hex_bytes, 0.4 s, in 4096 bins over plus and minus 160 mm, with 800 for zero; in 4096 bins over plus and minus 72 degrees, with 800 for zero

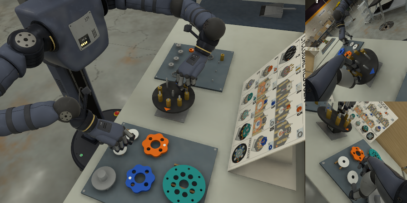R -181 674 441, 0 100 0, 99 0 -10, 32, tips 15 15 108, 16 79 109, 6 43 75, -10 40 66, -22 39 60. L 66 619 644, -3 100 -5, 77 5 63, 8, tips 15 -35 124, 23 -58 125, 7 -59 125, -10 -43 56, -22 -42 51. Base. Camera 707, -7 73 68, 100 9 0

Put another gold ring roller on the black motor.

800800800800800800AAE800800800800800800800800800800800800800800800800800800800800800C487FF85B80380379E8028007A580280180A8287F87FC812800800800
